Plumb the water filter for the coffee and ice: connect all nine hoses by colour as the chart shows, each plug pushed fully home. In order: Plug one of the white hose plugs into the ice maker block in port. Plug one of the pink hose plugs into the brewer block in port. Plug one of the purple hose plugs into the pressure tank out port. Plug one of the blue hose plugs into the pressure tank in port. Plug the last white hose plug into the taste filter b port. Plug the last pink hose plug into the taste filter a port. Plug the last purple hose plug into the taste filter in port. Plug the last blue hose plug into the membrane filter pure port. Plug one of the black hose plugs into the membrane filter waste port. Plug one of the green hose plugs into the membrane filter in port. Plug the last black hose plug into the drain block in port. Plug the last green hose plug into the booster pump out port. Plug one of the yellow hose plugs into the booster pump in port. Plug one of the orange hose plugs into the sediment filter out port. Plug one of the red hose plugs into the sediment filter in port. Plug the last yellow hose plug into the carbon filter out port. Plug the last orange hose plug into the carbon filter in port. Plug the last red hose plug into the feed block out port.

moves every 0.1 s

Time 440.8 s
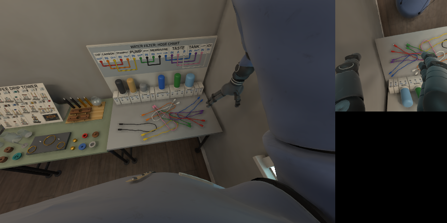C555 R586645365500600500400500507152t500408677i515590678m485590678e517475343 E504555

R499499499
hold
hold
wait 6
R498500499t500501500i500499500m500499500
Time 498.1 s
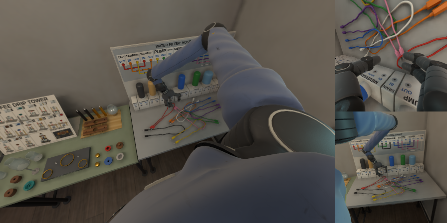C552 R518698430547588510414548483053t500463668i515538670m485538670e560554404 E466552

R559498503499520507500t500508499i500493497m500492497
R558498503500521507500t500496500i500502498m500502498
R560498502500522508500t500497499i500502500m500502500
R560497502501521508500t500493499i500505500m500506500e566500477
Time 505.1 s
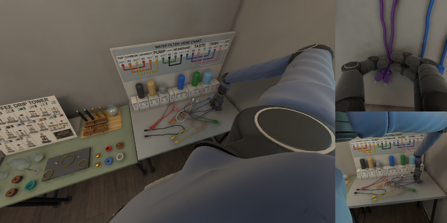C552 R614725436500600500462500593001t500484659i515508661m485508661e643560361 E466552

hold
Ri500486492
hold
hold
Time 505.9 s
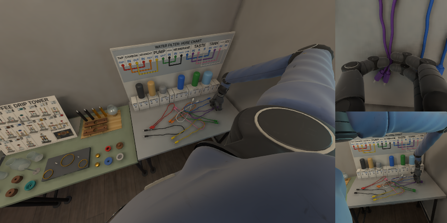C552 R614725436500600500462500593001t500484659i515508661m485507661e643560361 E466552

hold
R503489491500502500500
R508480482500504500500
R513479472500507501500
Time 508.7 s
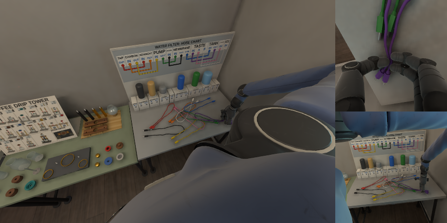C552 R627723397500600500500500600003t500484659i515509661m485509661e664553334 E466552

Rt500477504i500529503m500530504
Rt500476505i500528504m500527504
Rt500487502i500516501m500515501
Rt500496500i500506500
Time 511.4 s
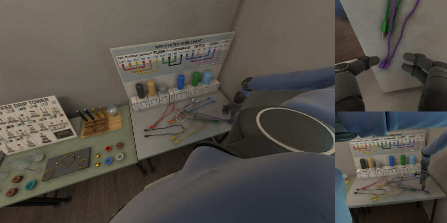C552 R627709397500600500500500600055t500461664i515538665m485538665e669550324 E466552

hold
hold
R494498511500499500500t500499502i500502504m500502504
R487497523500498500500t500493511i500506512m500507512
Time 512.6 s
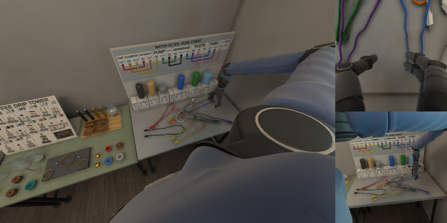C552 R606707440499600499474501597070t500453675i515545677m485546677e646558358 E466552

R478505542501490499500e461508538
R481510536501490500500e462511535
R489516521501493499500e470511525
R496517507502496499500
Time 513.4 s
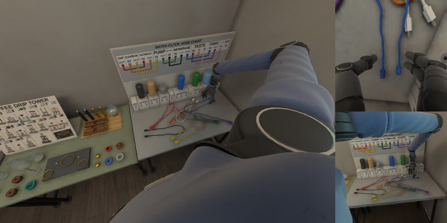C552 R598716456500600500460500591070t500453675i515545677m485546677e631562373 E466552

R499498498500500500500
R500500498
R500502498
R500503498
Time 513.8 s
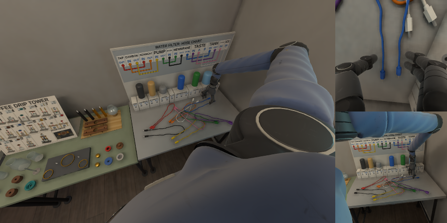C552 R598717455500600500460500591070t500453675i515545677m485546677e630563373 E466552

R499503498
R499503499
R500503499
R500504498
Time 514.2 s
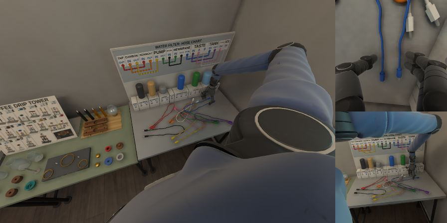C552 R598719455500600500460500591070t500453675i515545677m485546677e630564373 E466552

R500504498
R499503499
R499503499
R500498498i500501500
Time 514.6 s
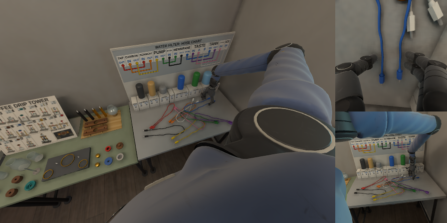C552 R598721455500600500460500592070t500453675i515545676m485545676e629564374 E466552

R500497498
hold
hold
hold
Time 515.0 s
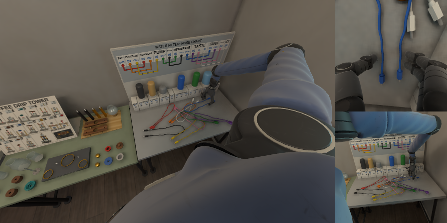C552 R598721455500600500460500591070t500453675i515545677m485546677e629564374 E466552

hold
R500500499t500504495i500496494m500496494
R500502499t500505492i500495492m500495492
R499503499t500505493i500495493m500496493
R499503498t500505493i500496493m500496493
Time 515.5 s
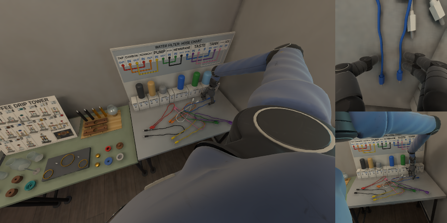C552 R598722455500600500460500591060t500458668i515540669m485540669e628565374 E466552

R500503498t500503495i500496493m500496493
R501503498t500502496i500496492m500496492
R500503499t500501497i500496495m500496495
R500503499t500502497i500496497m500495497
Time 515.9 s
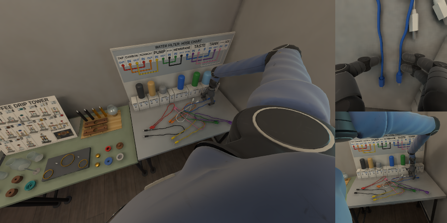C552 R598724455500600500460500592052t500461663i515535662m485535662e627566375 E466552

Rt500503496i500496499m500495499
Rt500504498i500495500m500495500
Rt500504499i500495500m500495500
Rt500504500i500495500m500495500
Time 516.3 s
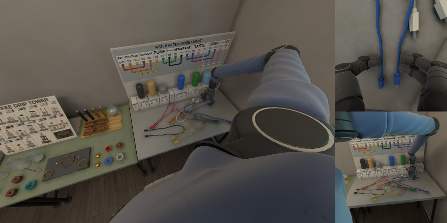C552 R598725455500600500460500591042t500465659i515529660m485529660e627566375 E466552

Ri500495500m500495500
R499498499t500506500i500495500m500495500
Ri500495500m500495500
Rt500505500i500495500m500495500
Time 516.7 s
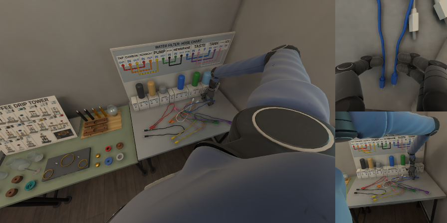C552 R598725455500600500460500591030t500471659i515523660m485523660e627566375 E466552

Rt500504500i500495500m500495500
Rt500504500i500495500m500495500
Rt500504500i500495500m500495500
Rt500505500i500495500m500495500
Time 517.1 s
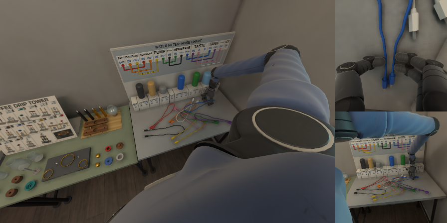C552 R598725455500600500460500591020t500475659i515518660m485517660e627566375 E466552

Rt500505499i500495500m500495500
Rt500505499i500495500m500495500
Rt500505500i500495500m500495500
Rt500504500i500495500m500495500
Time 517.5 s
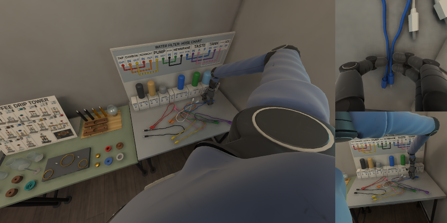C552 R598725455500600500460500591010t500480658i515513660m485512660e627566375 E466552

Rt500505500i500495500m500495500
Rt500505500i500495500m500495500
Rt500502500i500494500m500494500
Rt500500499i500494499m500497499
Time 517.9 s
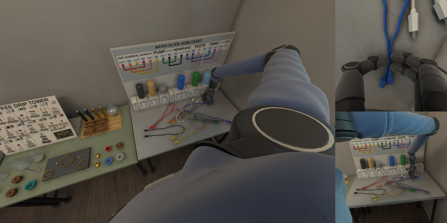C552 R598725455500600500460500591004t500483660i515509661m485510661e627566375 E466552

Rt500506497i500496497m500495497
Rt500513493i500492494m500491494
R502497497t500518490i500489492m500488492
R507488494500502500500i500488492m500487491
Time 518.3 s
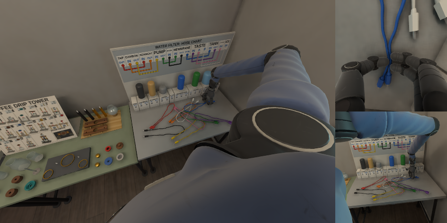C552 R598725455500600500460500591001t500484660i515508661m485508661e627566375 E466552

R514479489500504500500t500516490m500487492
R523477482500507500500t500516490i500487492
R530479477500509500500m500487492
R531482476500510500500
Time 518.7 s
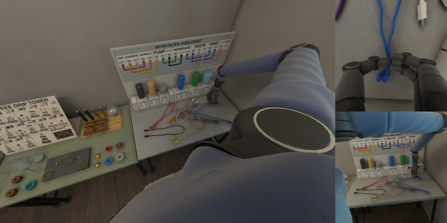C552 R608716448500600500469500595000t500485660i515508661m485508661e639561366 E466552

R531485476500510500500
R530491474499510500500
R529496471499511500500m500487492
R528502469500511500500
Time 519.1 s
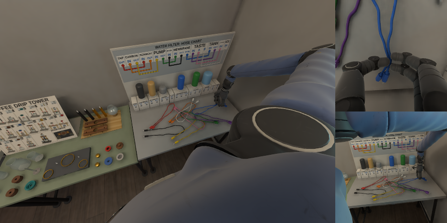C552 R621713437500600500485500599000t500485660i515508661m485508661e649558354 E466552

R527506468500510501500t500516490
R526509467500510501500
R524512469500509500500
R517516478500507500500
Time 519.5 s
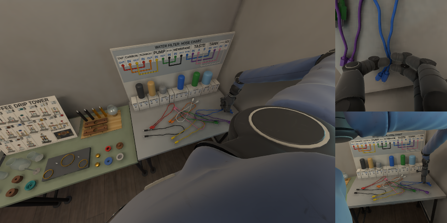C552 R633717424500600500500500600000t500485660i515508661m485508661e656555346 E466552

R508517488500504500500
R502510496
R501502498i500486492
Rm500487492
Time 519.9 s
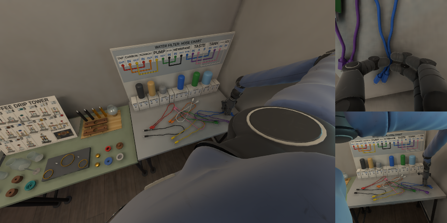C552 R635723421500600500504500600000t500485660i515508661m485508661e655556347 E466552

hold
hold
hold
hold
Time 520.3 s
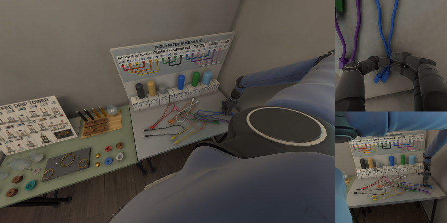C552 R635723421500600500504500600000t500485660i515508661m485508661e656556347 E466552

Rt500511493i500492495m500492495
Rt500495500i500509501m500509501
Rt500480503i500526503m500526503
Rt500476504i500527504m500525504
